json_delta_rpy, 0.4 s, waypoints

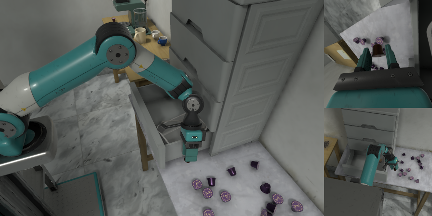R 721 -261 110, -18 -42 -89, 22 87 -45, 36. Camera 476 -636 748, 26 68 -69, 93 -36 0

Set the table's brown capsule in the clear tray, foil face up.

{"arm": {"position": {"x": 16.8, "y": 54.7, "z": 41.8}, "rotation": {"roll": -1.7, "pitch": -18.4, "yaw": -18.5}, "grip": 0.36}}
